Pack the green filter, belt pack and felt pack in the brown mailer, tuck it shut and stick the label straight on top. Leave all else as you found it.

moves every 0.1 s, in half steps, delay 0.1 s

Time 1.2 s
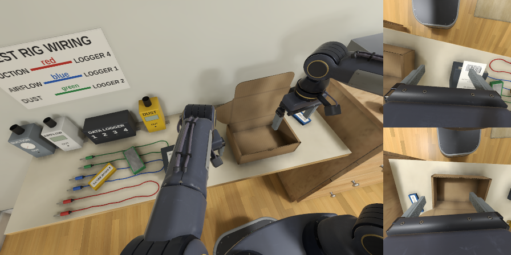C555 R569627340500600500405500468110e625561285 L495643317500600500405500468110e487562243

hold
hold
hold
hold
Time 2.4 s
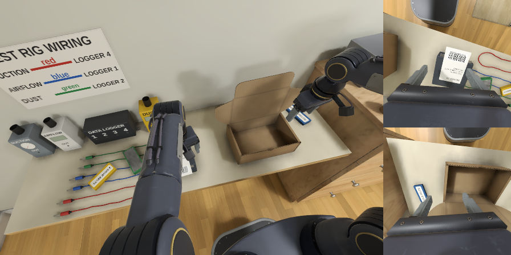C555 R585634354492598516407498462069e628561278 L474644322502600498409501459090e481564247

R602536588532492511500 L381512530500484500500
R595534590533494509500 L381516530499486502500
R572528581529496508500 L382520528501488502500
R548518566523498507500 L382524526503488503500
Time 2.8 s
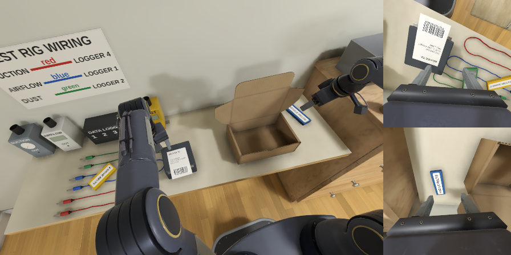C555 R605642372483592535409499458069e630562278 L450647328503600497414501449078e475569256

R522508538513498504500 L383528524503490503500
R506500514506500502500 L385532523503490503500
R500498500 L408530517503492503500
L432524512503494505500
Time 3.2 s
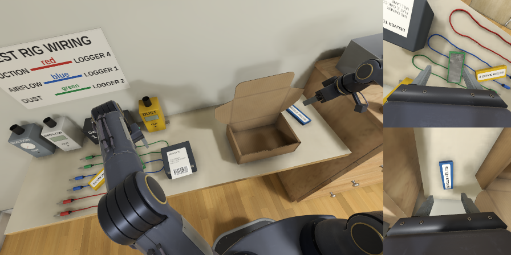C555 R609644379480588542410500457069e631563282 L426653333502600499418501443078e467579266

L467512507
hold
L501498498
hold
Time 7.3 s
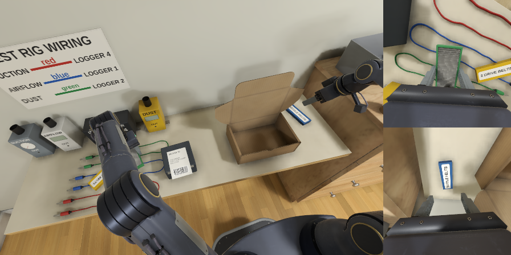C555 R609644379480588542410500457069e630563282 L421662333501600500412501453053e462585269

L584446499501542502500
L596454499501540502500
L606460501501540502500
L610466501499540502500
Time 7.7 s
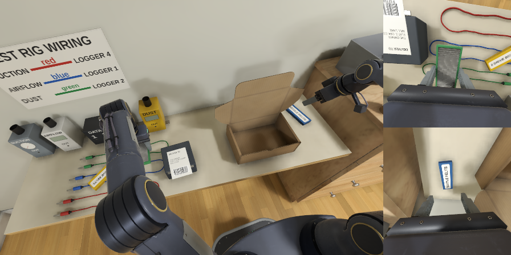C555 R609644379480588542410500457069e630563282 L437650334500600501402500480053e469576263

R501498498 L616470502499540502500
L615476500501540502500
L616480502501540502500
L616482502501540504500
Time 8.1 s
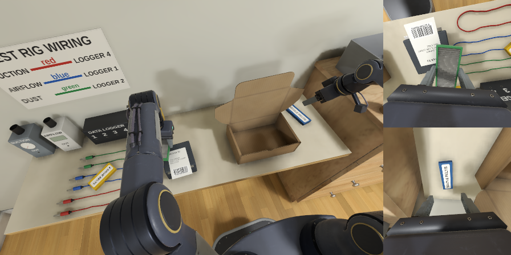C555 R609644379480588542410500457069e630563282 L460645335498600501400498508053e476570258

L615484504501538504500
L619486505501540502500
L617490505501540502500
L617492507501540502500
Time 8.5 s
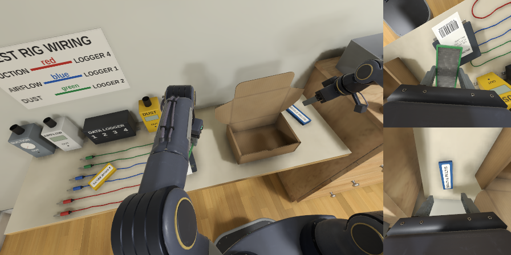C555 R609644379480588542410500457069e630563282 L484641336496600503407495536053e482567257

L614496508501540502500
L616498510501540502500
L613502512503540505500
L613508514503540503500
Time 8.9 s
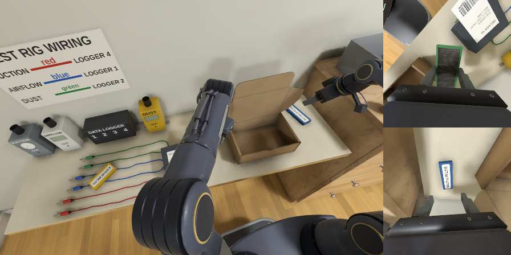C555 R609644379480588542410500457069e630563282 L508641338494600505421492561053e488567262

L611514518501540502500
L608520523501540502500
L604528524502540501500
L599536526500540500500
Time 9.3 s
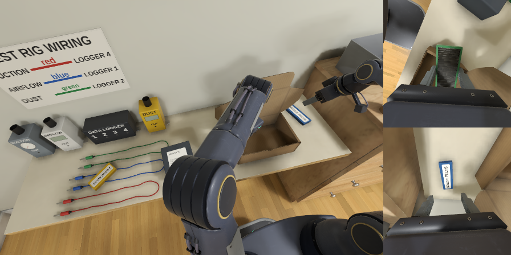C555 R609644379480588542410500457069e630563282 L531644343493599508442490581053e497570271

L590550526496538499500
L579570523493538496500
L554582516491534495500
L529590506489526495500
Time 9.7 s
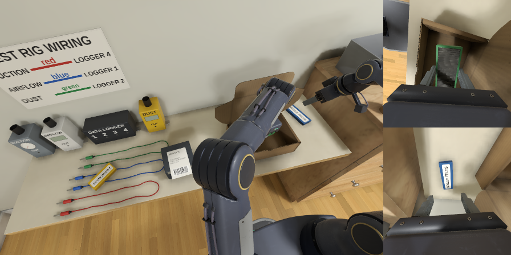C555 R609644379480588542410500457069e630563282 L550654348496600506467493594053e507578283

L512576501491516495500
L503550497495508496500
L501524498499502498500
L499508498
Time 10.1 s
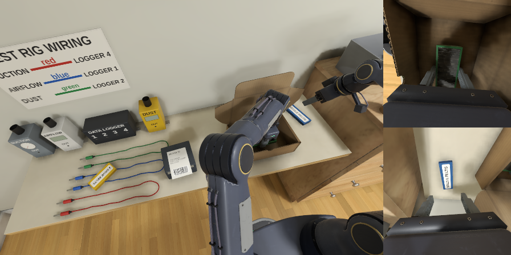C555 R609644379480588542410500457069e630563282 L555670349499600500480500598053e509586291

hold
hold
L499498498500500500521
hold
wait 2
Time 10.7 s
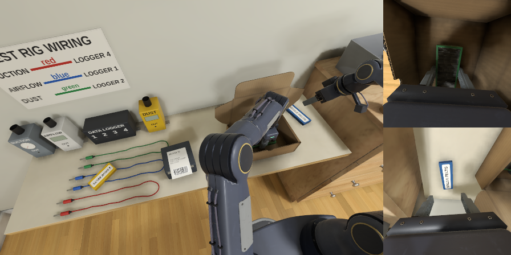C555 R609644379480588542410500457069e630563282 L555671349500600500480500598053e509586291

hold
hold
R498500499 L499494498
R496514505 L499474498
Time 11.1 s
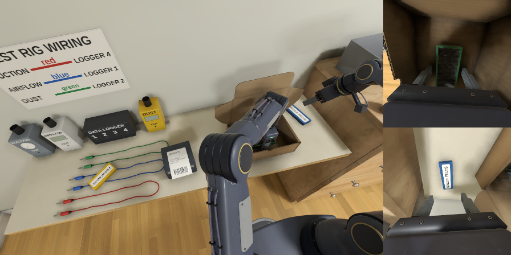C555 R609644379480588542410500457069e630563282 L555671349500600500480500598074e509586291

R494530513 L496450499504498501500
R493540517 L483432493508492502500
R491540516 L463430485510486503500
R488532511 L432430474506482500500
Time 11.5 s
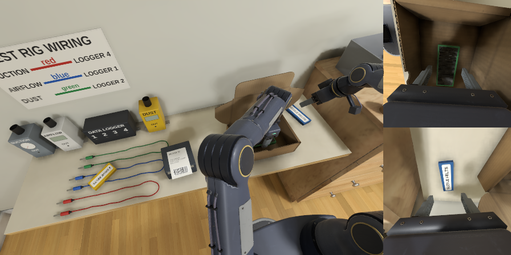C555 R608649382480588542410500457069e630564286 L554662349499600502478497597074e508582288

R487522509 L408434465501482498500e431458443
R491510504 L391444460497482497500
L380454461495482496500
R499498498 L376468466495484494500
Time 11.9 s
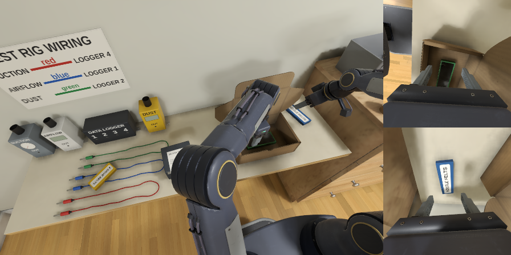C555 R606655384480588542410500457069e629566291 L536649343499600505465496594074e495573276

L371476471493484494500
L372486475493486496500
L369492479492484498500
L370496481494486498500
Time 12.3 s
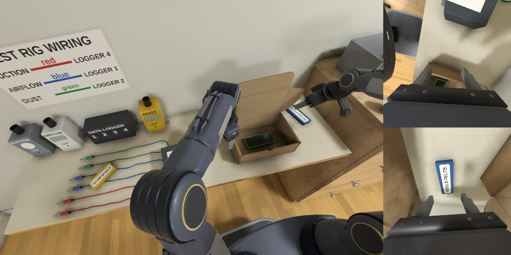C555 R606655384480588542410500457069e629566291 L511644337503600501455501589074e483569264

L369498485495486496500
L369502485495486496500
L371506484494486498500
L370506483496486499500
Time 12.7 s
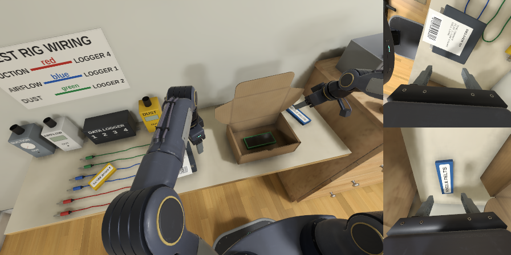C555 R606655384480588542410500457069e629566291 L484644333506600497446506584074e475570258

L370508483498488499500
L370512483498488501500
L368514483498486501500
L368514481499486502500
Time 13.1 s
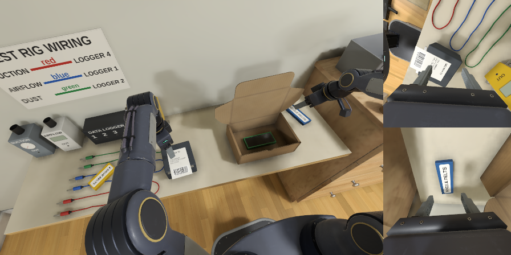C555 R606654384480588542410500457069e629566291 L457646330507600495439508579074e468573257

L371514477499486502500
L370516475501486504500
L374518476503486505500
L370518473503486505500
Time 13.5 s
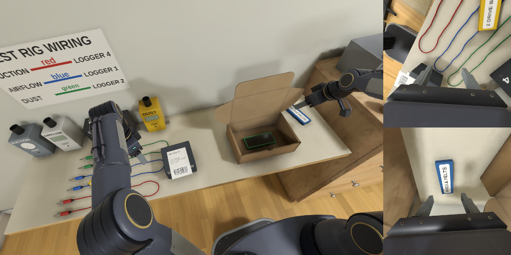C555 R606654384480588542410500457069e629566291 L430649326506600495431508572074e461579259

L371518471503486505500
L369518471504486507500
L377518471504488507500
L401514476504490507500
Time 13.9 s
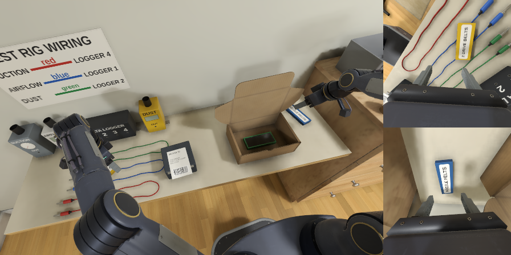C555 R606654384480588542410500457069e629566291 L404653320504600498424504565074e452589261

L428510481505492506500
L465502490
L489500495
hold
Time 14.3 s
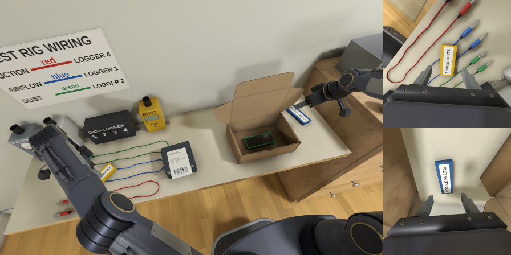C555 R606654384480588542410500457069e629566291 L388656316501600500420500560074e446599264

hold
hold
hold
R502498499
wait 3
R502512499 L500512500500498500500
R504530501 L500528500
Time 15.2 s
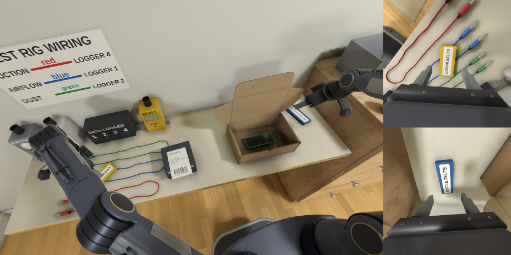C555 R606654384480588542410500457069e629566291 L388656316500600500420500561074e446598263

R504558501 L501556498
R502574499 L501572498
R501566498 L501568498
R501544498 L502544499
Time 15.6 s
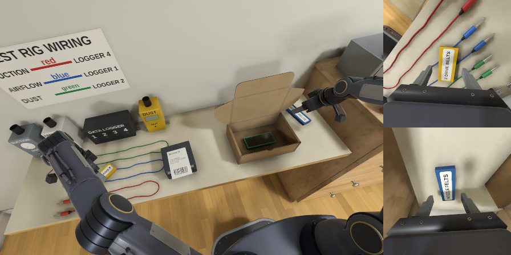C555 R606665384480588542410500457069e629568296 L387666316500600500420500560074e445600263

R501520498 L502518499
hold
hold
L501498498
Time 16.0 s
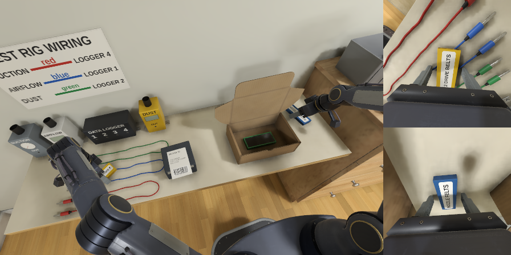C555 R606671384480588542410500457069e629570299 L388672316500600500420500560074e444601263

R502498499500500500460 L501498498500500500460
R502498499500500500460 L501498498500500500460
R502498499500500500460 L502498499500500500460
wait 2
R501500498500500500460 L501498498500500500460
R501500498500500500460 L501498498500500500460
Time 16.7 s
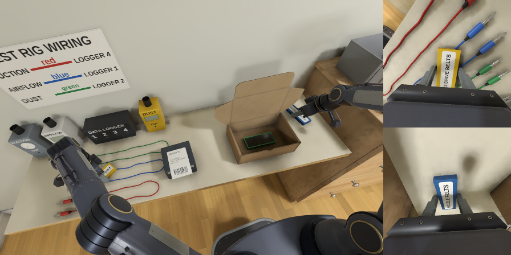C555 R606671384480588542410500457044e629570299 L388672316500600500420500560050e444601263

R501500498500500500490 L501498498500500500490
R501498498500500500490 L502496499500500500490
R501484496500498500490 L504480499500502500490
R500468492500494500500 L508462500502506501500
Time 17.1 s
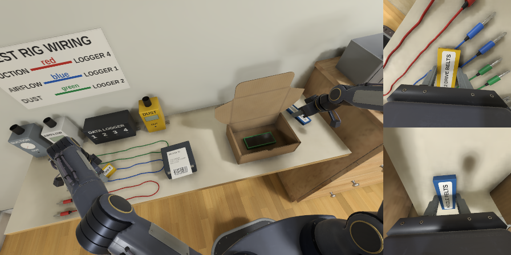C555 R606670384480589542410500457042e629570299 L388672316500600500420500560048e444601263

R500456477501486498500 L528446504504510499500
R499454460501480498500 L554444507505514497500
R496448441501474498500 L582446511503516497500
R494442427499468498500 L602450515503518497500
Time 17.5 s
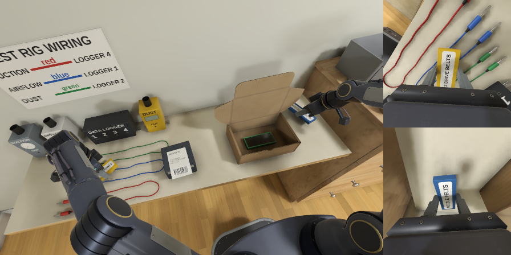C555 R606662378477589540415502448042e631567292 L395661317501600502425499566048e447595261

R487444421498464499500 L612458516502516499500
R480448425498462499500 L612464516501514498500
R473454436500464500500 L612470516501514498500
R467462449499468502500 L612472516501514498500
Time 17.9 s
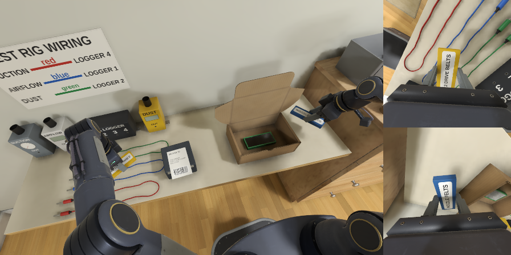C555 R603651363469589533431502428042e633562277 L417653321503600503433499574048e456581255

R470472460499474502500 L613474514502512501500
R475478470499478502500 L616474515502512501500
R486488483500488500500 L615476514500512500500
L616478515500514500500
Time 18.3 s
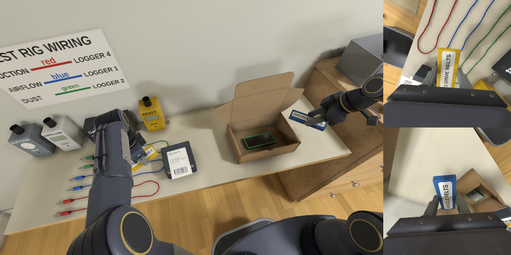C555 R597645356463589527444502417042e633561270 L440649325502600504440498580048e465573251

L616482515500512500500
L616482515502512501500
L616484517502512501500e518492503
L616486517502512501500
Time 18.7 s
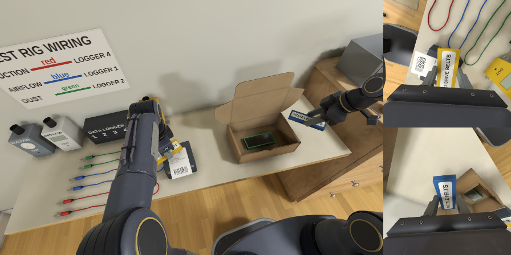C555 R597645356463589527445502417042e633561270 L464645328502600504447497585048e471569250

L614490516502512501500
L614490516502512501500
L614492516501512502500
L615494519501512502500
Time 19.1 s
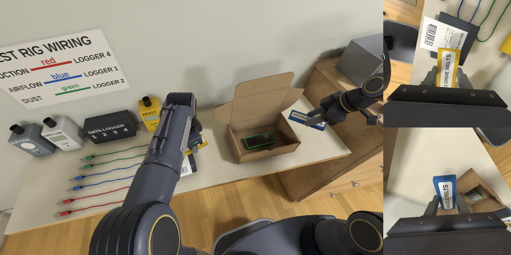C555 R597645356463589527445502417042e633561270 L488643332501600505454496589048e475568253

L615496519502512501500
L615500521502512501500
L614502523503512503500
L614506524503512503500
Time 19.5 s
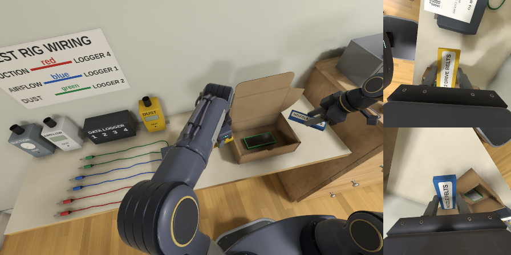C555 R597645356463589527445502417042e633561270 L511643337500600506462494592048e481568261

L611510526502512501500
L611516528502512501500
L610522530501512502500
L604530530499512502500
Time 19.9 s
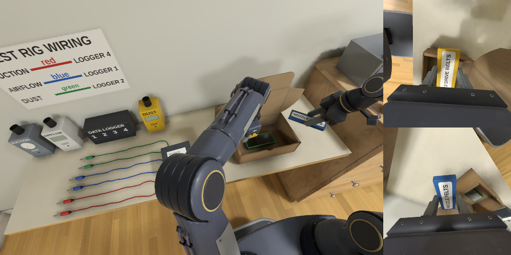C555 R597645356463589527445502417042e633561270 L534646343499600507470493595048e492572273

L594544527496512499500
L581560521494512498500
L552570513492510498500
L526572503490506497500
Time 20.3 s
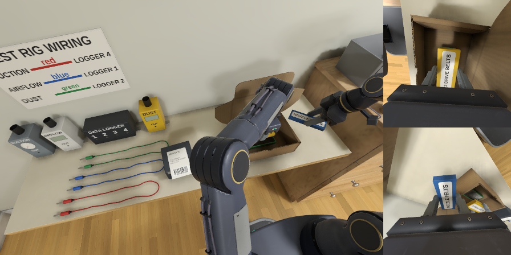C555 R597645356463589527445502417042e633561270 L553656349499600504478496598048e505580285

L506556500
L501534498
L499512498500500500500
L499504498
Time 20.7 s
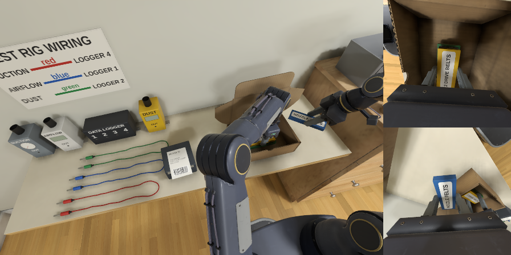C555 R597645356463589527445502417042e633561270 L555666350500600500480500598048e507585291

hold
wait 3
L497498497
R497498497
hold
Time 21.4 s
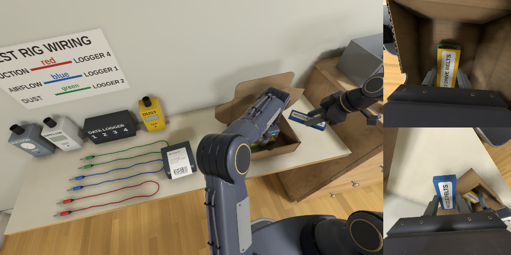C555 R597645356463589527445502417042e633561270 L555666349500600500480500598048e507586291

hold
hold
L499500498500500500518
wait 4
L499498498
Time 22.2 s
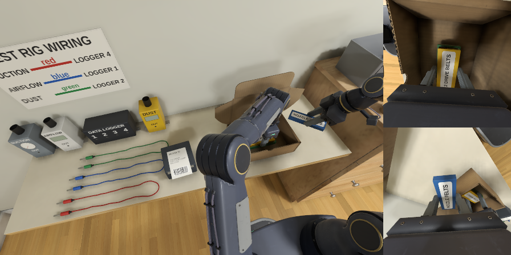C555 R597645356463589527445502417042e633561270 L555667349500600500480500598059e507585291

hold
hold
R488496497500494500500 L499484498
R471496494500486500500 L499462498502500501500
R449496489500478500500 L493438496504498501500
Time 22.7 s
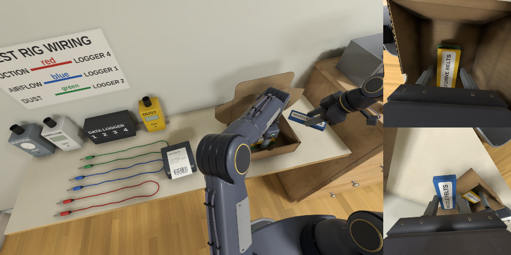C555 R596645356462589526446502416042e633561270 L554666349500600499480500598066e507585291

R432496484500470500500 L481422488506496502500
R421496484500466500500 L465414477
R418496482502464501500 L451412467502498501500
R421500484502466501500 L441418466500498500500
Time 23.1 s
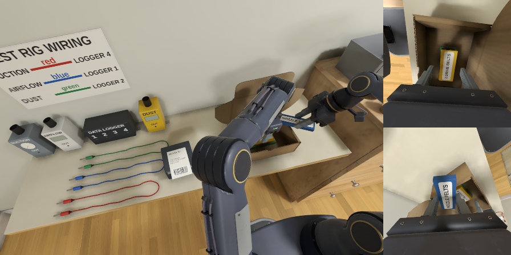C555 R584645353458589518463501407042e632562275 L551651347499600503478497598066e505579284

R423504484500464500500 L437420467
R421510485499464502500 L432418474498500499500
R426516489499466502500 L432422484
R432526491499464502500 L430422497499500498500
